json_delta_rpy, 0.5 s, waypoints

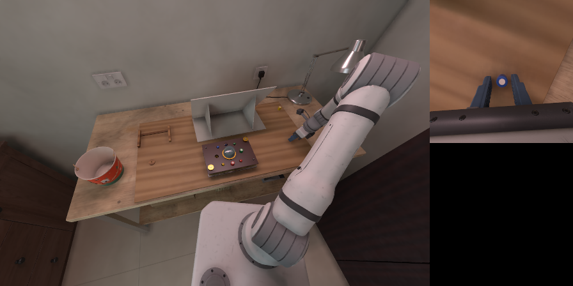R 573 -237 848, 20 20 -96, 69 -72 0, 32. Base. Head 5 54. Camera -4 156 1543, 59 5 -81, 8 -100 0

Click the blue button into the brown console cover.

{"arm": {"position": {"x": 3.0, "y": 2.2, "z": 2.0}, "rotation": {"roll": -11.7, "pitch": 11.3, "yaw": -10.2}}, "base": {"forward": -0.2, "left": 0.1, "turn_left": 0.0}, "head": {"pan": -0.1, "tilt": 0.0}}
